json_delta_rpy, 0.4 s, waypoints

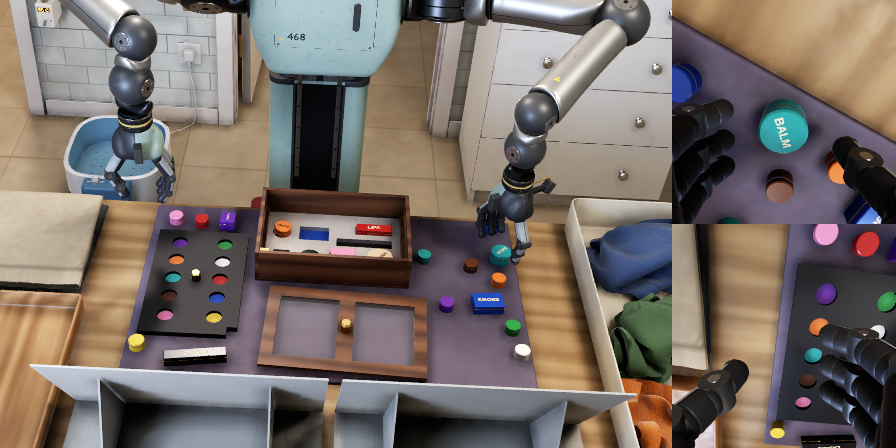R 414 -332 177, 1 1 -100, -17 98 1, 50, tips 0 -35 145, 23 33 146, 0 33 146, -23 33 146. L 394 372 60, 0 0 -100, 92 40 0, 69, tips 0 44 145, 23 -43 146, 0 -43 146, -23 -43 146. Base. Camera 1822 -46 1314, -76 4 -65, 1 100 6

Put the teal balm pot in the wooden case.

{"right": {"position": {"x": 0.1, "y": 0.0, "z": 0.0}, "grip": 0.40, "thumb": {"thumb_x": 0.0, "thumb_y": -0.1, "thumb_z": 0.1}, "index": {"index_x": 0.0, "index_y": 0.3, "index_z": 0.0}, "middle": {"middle_x": 0.0, "middle_y": 0.3, "middle_z": 0.0}, "ring": {"ring_x": 0.0, "ring_y": 0.3, "ring_z": 0.0}}, "left": {"position": {"x": -0.6, "y": -0.5, "z": -13.3}, "rotation": {"roll": 0.0, "pitch": 0.0, "yaw": -0.1}, "grip": 0.44, "thumb": {"thumb_x": 0.0, "thumb_y": -8.7, "thumb_z": 0.0}, "index": {"index_x": 0.0, "index_y": 6.8, "index_z": 0.0}, "middle": {"middle_x": 0.0, "middle_y": 6.8, "middle_z": 0.0}, "ring": {"ring_x": 0.0, "ring_y": 8.8, "ring_z": 0.0}}, "base": {"forward": 0.1, "left": -0.1, "turn_left": 0.0}}
